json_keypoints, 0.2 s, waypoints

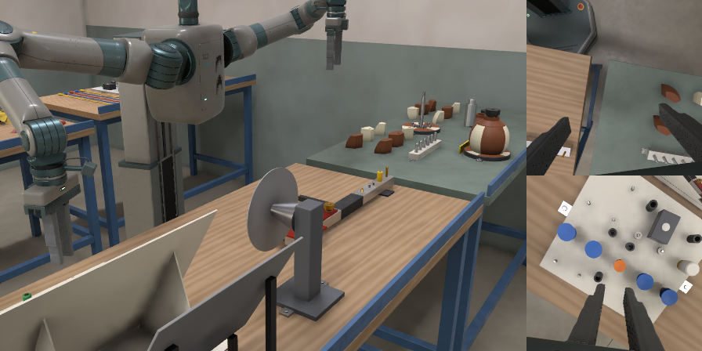R 99 -767 110, 0 1 -100, 10 -100 -1, 28. L 446 375 371, 0 0 -100, 0 100 0, 128. Base. Camera 830 -1605 648, -30 89 -33, 95 31 -1
{"right": {"points": [98.6, -767.9, 229.5, 96.4, -743.4, 109.7, 100.9, -790.9, 109.4]}, "left": {"points": [446.7, 375.4, 490.6, 446.4, 449.4, 370.6, 446.4, 301.4, 370.6]}, "base": [0.0, 0.0, 0.000]}

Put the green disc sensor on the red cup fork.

{"right": {"points": [59.1, -820.5, 216.5, 56.1, -796.8, 96.5, 60.4, -844.3, 96.5]}, "left": {"points": [446.7, 375.2, 490.5, 446.4, 449.2, 370.5, 446.5, 301.2, 370.5]}, "base": [0.0, -0.2, 0.000]}
